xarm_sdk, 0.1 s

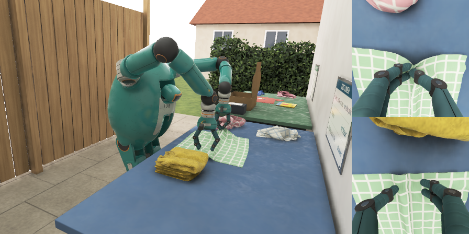R 426 -165 873, 1 0 -100, -100 -5 -1, 46, tips 0 -33 145, 12 28 147, -12 31 148. L 407 168 878, 2 1 -100, 100 4 2, 0, tips 0 5 146, 12 -5 146, -12 -7 147. Base. Camera 761 -1164 1290, -43 87 -26, 89 45 4
right.set_servo_cartesian([426.1, -164.6, 873.3, -179.7, 0.2, -87.0])
right.set_gripper_position(309)
right.move_thumb(0.0, -33.2, 145.5)
right.move_index(11.5, 28.4, 147.2)
right.move_middle(-11.5, 31.0, 147.6)
left.set_servo_cartesian([406.6, 167.7, 878.5, 179.1, -0.7, 92.2])
left.set_gripper_position(0)
left.move_thumb(0.0, 4.9, 145.5)
left.move_index(11.5, -5.2, 145.8)
left.move_middle(-11.5, -6.7, 146.6)
base.move(0.0, 0.0, 0.0)

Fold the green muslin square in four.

right.set_servo_cartesian([426.1, -165.6, 869.3, -179.7, 0.2, -86.9])
right.set_gripper_position(381)
right.move_thumb(0.0, -37.7, 145.3)
right.move_index(11.5, 34.9, 147.5)
right.move_middle(-11.5, 35.6, 147.0)
left.set_servo_cartesian([406.4, 167.6, 878.2, 179.2, -0.7, 92.3])
left.move_thumb(0.0, -19.8, 130.5)
left.move_index(11.5, 12.2, 137.0)
left.move_middle(-11.5, 12.2, 137.1)
